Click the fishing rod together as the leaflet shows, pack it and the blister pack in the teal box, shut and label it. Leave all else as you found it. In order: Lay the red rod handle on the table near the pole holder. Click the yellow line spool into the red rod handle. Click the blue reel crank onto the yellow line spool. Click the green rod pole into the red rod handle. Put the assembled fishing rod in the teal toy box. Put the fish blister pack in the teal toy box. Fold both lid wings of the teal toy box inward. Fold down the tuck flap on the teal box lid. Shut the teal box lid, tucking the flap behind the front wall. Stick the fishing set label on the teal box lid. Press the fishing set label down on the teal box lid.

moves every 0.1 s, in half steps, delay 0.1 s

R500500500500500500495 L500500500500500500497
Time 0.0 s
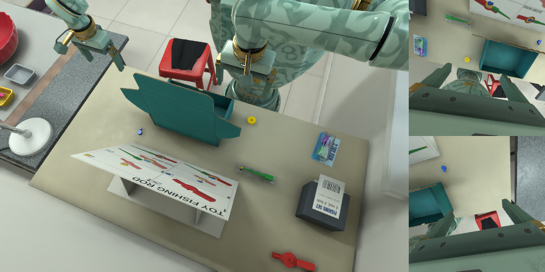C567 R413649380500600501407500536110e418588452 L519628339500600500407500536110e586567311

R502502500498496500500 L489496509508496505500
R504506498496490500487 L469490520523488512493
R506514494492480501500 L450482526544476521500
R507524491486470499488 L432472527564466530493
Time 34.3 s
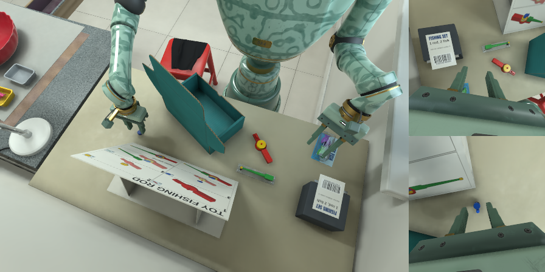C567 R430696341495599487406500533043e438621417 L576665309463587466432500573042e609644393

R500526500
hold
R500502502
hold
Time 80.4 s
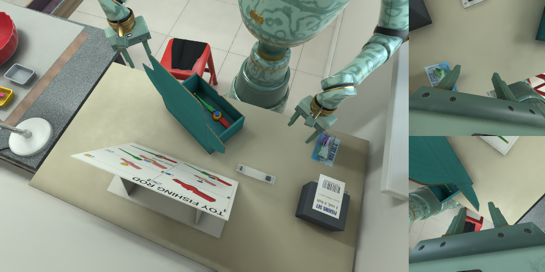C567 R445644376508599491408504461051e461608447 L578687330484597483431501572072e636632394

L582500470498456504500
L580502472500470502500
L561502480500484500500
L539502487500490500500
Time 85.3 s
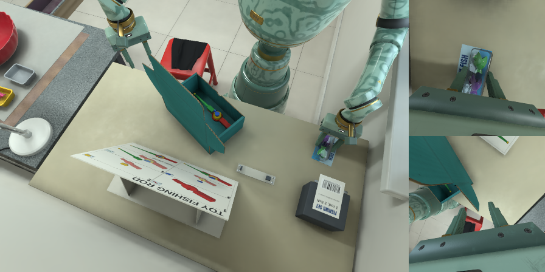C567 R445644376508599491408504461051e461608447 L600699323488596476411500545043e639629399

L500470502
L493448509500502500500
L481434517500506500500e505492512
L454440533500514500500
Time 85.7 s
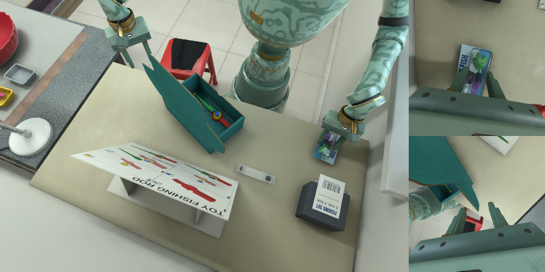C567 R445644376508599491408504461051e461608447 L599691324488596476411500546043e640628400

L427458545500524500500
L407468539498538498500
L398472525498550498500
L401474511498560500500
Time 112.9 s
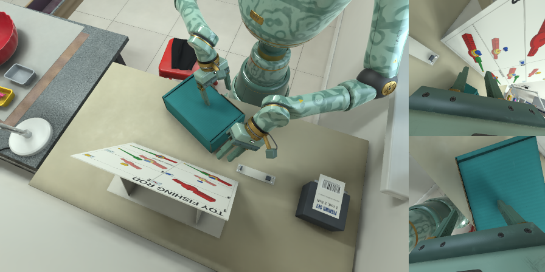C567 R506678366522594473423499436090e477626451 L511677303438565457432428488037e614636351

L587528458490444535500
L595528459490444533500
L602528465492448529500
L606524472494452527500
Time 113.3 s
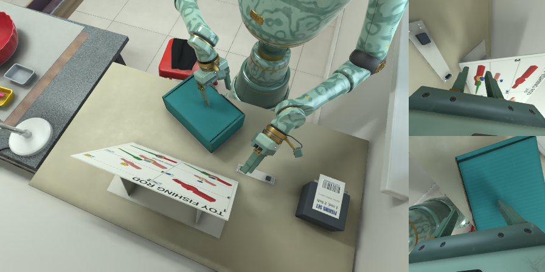C567 R506678366522594473423499436090e477626451 L528682295445550433456414472037e617641370

L609516480494460523500
L611510486495466518500
L610504494497474514500
L606498500497482510500
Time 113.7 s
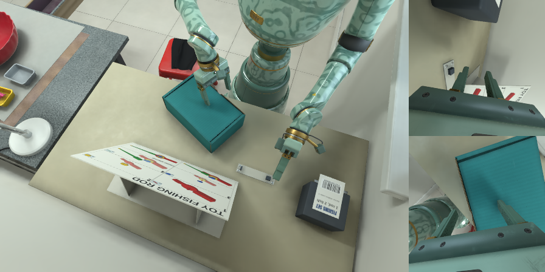C567 R506678366522594473423499436090e477626451 L555685292460539417481408466037e615641394

L605490509498490504500
L601486515500496502500
L598480521
L594474525
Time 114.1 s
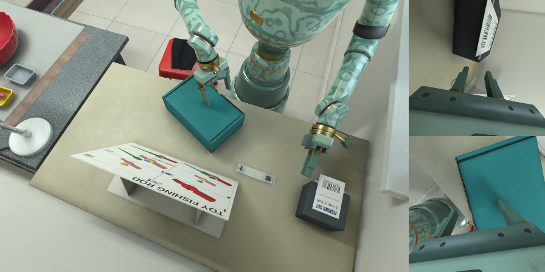C567 R506679366522594473423499436090e477626451 L578682294463538415485408465037e629635400

L586474526
L576476525
L553482518
L533488510
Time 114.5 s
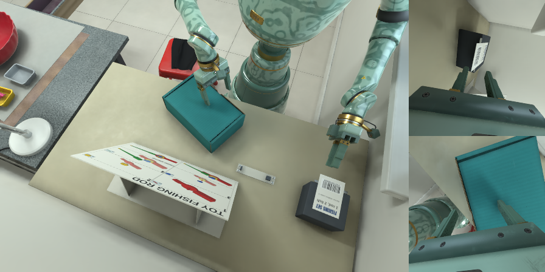C567 R506678366522594473423499436090e477626451 L594677300463538415485407465037e641625406

L514494503
hold
hold
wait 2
R500504500
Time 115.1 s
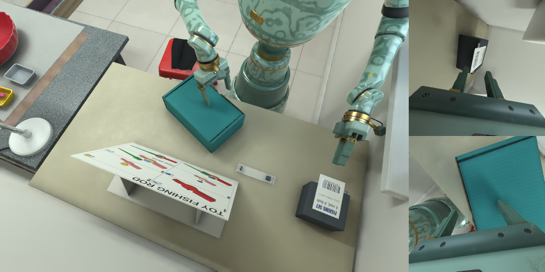C567 R506678366522594473423499436090e477626451 L596676300463538415485407465037e642624406

R500506500
R500508500
R500510500
L500500500
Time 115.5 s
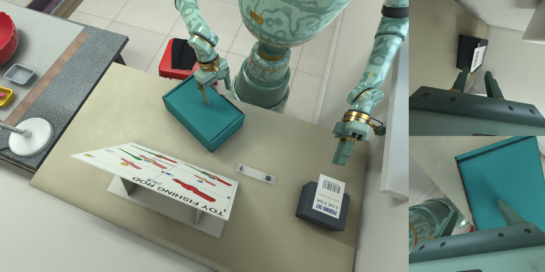C567 R506679366521594473423499436090e477626451 L596676300463538415485407466037e642624406

hold
hold
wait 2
R500498500 L497508492500498500497
R500484500 L497518482
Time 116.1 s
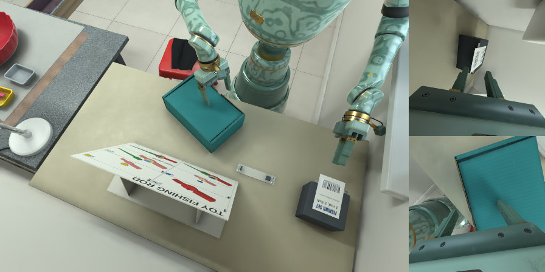C567 R506679366521594473423498436090e477626451 L596677300463538415485407465034e641625406

R498460500502500498497 L496528472500498500500
R488446503502500500480 L495532464500498500496
R457456511506498504500 L493524464500498500500
R427474517509498507480 L490512469500498500500
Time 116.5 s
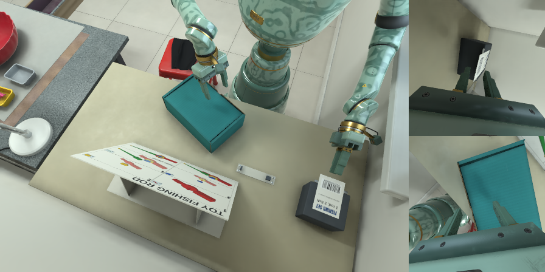C567 R502670367520595475424499436070e472622450 L595683293464537414486407465030e638630400

R409486520511500509500 L490504473
R405494521513500509485 L493500480500500500486
R413496518511498507500 L495500490
R425496517509498507495 L498498498500500500484
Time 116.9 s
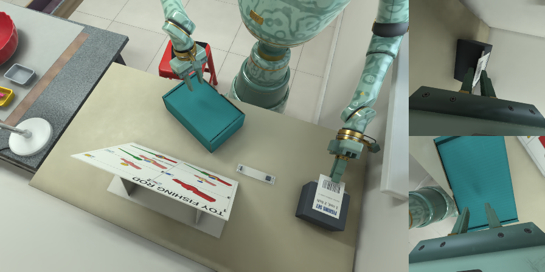C567 R484668371515597482424500435035e466617452 L593684288464537414486407466016e637632396

R447498514506500506500 L500494500
R464498507504500504500 L502500502
R484500501 L502506504
hold
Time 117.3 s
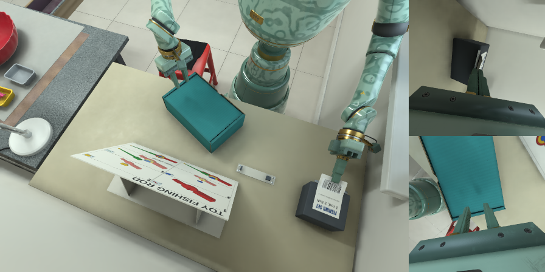C567 R474668373512598487424500434030e463613453 L593682288464535414487407467000e636632396

L502506504
hold
hold
L505496510
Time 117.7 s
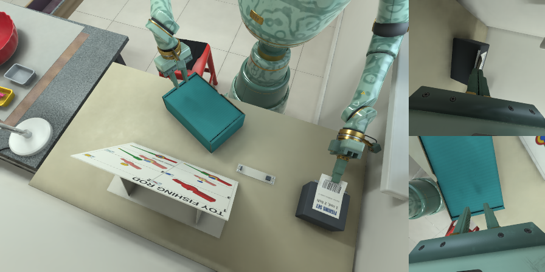C567 R474668373512598487424500435030e463613453 L593682288464536414487407467000e637632396

L507482518
L510460527
L508444531
L502432534
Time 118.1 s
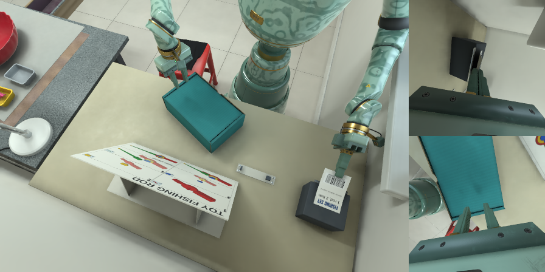C567 R474668373511598487424500435030e463613453 L595674292465537414486407466000e642627401

L490428535500502500500
L456444531500506500500
L419468524500508498500
L401486517500508498500e467530490
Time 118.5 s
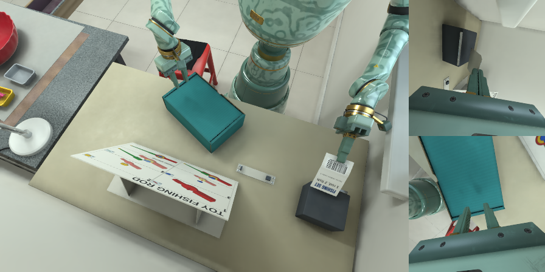C567 R474668373511598487424500435030e463613453 L586662299462538415484407466000e643624405

L395492515500510500500e461536485
L395494515500510500500e453538483
L395496517500510498500
L397496517500510498500
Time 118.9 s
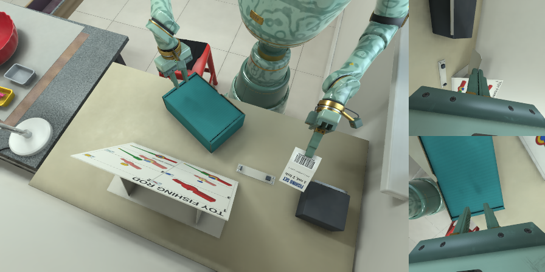C567 R474668373511598487424500435030e463613453 L562661302457538418481408467000e632632402

L397498515500512498500
L395498515500512498500
L395498517502512500500e442528476
L397498521502514498500
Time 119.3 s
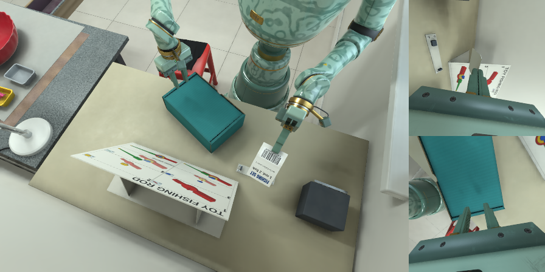C567 R474668373511598487424500435030e463613453 L538661306450539422477408469000e619639398

L397496523500516498500
L395498523500516498500
L396498525502518498500e446514468
L398498527502520498500e451510461
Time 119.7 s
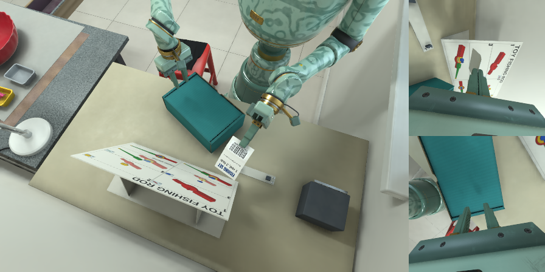C567 R474668373511598487424500435030e463613453 L515660311442540429472408472000e605643393

L398500529502522498500e449508461
L396500535502526496500e453506455
L399498541502532496500e460504445
L403498551502540494500e473500430
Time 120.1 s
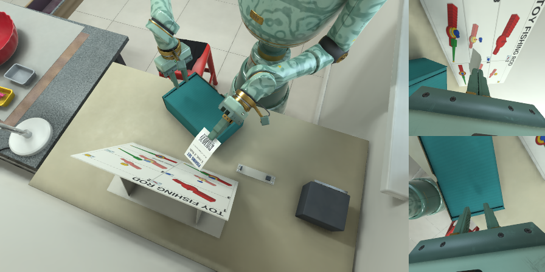C567 R474668373511598487424500435030e463613453 L492660319430542442464409477000e595645383

L410498563501550492500e486494411
L439496570501558492500e510486391
L469494576503564492500
L501492576503568490500
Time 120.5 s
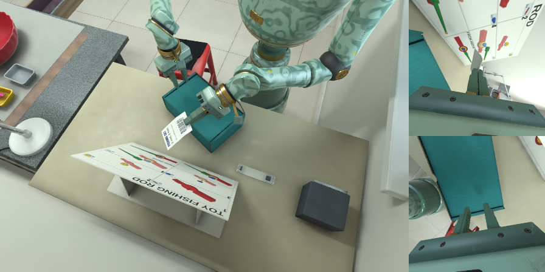C567 R474668373511598487424500435030e463613453 L478659333416547474453412494000e595642362

L527490572503570490500
L545488567503570490500
L552486558503568488500
L552484550503570488500
